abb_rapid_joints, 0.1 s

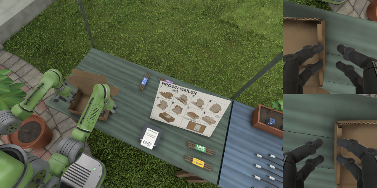R joints -1 -14 71 51 51 -136 -49, 502 -185 93, 1 1 -100, -20 98 0, 24, tips 18 -20 147, 18 20 146, -18 20 146, -18 -20 147. L joints -15 -20 71 57 53 -139 -10, 464 96 93, 0 0 -100, -19 98 0, 23, tips 18 20 147, 18 -19 146, -18 -20 146, -18 20 147. Torso joints 789. Base. Camera 201 -523 1079, 45 17 -88, 42 -91 3
T_ROB_R: MoveAbsJ [-1.5,-14.4,70.7,50.9,51.3,-135.8,-48.9], vmax, fine, tool0;
T_ROB_R: g_MoveTo 23.8;
T_ROB_R: Set_thumb [18.4,-19.7,146.5];
T_ROB_R: Set_index [18.4,20.1,146.3];
T_ROB_R: Set_middle [-18.4,19.9,146.5];
T_ROB_R: Set_ring [-18.4,-20.1,146.7];
T_ROB_L: MoveAbsJ [-14.9,-20.1,71.4,57.5,53.5,-139.4,-10.3], vmax, fine, tool0;
T_ROB_L: g_MoveTo 22.6;
T_ROB_L: Set_thumb [18.4,19.7,147.1];
T_ROB_L: Set_index [18.4,-18.9,146.5];
T_ROB_L: Set_middle [-18.4,-19.8,146.3];
T_ROB_L: Set_ring [-18.4,19.9,146.8];
Set_torso [789.4];
Set_base [0.0,0.0,0.0];

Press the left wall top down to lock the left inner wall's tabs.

T_ROB_R: MoveAbsJ [-1.7,-14.1,69.6,50.9,50.3,-134.9,-49.2], vmax, fine, tool0;
T_ROB_R: g_MoveTo 30.8;
T_ROB_R: Set_thumb [18.4,-19.8,146.5];
T_ROB_R: Set_index [18.4,26.9,148.6];
T_ROB_R: Set_middle [-18.4,19.1,146.7];
T_ROB_R: Set_ring [-18.4,-20.0,146.2];
T_ROB_L: MoveAbsJ [-14.7,-19.2,68.8,57.8,51.7,-137.1,-12.2], vmax, fine, tool0;
T_ROB_L: g_MoveTo 23.3;
T_ROB_L: Set_thumb [18.4,19.8,147.1];
T_ROB_L: Set_index [18.4,-19.6,146.9];
T_ROB_L: Set_middle [-18.4,-19.6,146.4];
T_ROB_L: Set_ring [-18.4,19.7,146.7];
